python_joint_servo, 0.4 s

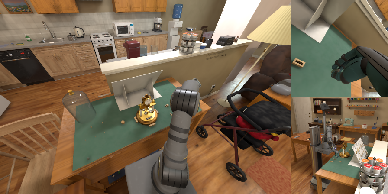R joints 29 29 -23 90 51 42 -68, 466 -336 125, 1 0 -100, 98 -21 1, 4, tips 12 30 104, 20 45 105, 5 48 105. Torso joints 532. Base. Camera 17 127 659, 68 -27 -68, -37 -93 0
arm.servo_j([0.514, 0.501, -0.408, 1.565, 0.892, 0.730, -1.187])
arm.gripper.move(0.004)
arm.move_thumb(0.012, 0.030, 0.104)
arm.move_index(0.020, 0.045, 0.105)
arm.move_middle(0.005, 0.048, 0.105)
torso.move(0.532)
base.move(0.000, 0.000, 0.000)

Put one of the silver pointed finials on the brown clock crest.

arm.servo_j([0.174, 0.140, -0.481, 1.848, 0.514, 0.616, -0.718])
arm.gripper.move(0.000)
arm.move_thumb(0.014, 0.038, 0.102)
arm.move_index(0.019, 0.040, 0.104)
arm.move_middle(0.005, 0.044, 0.103)
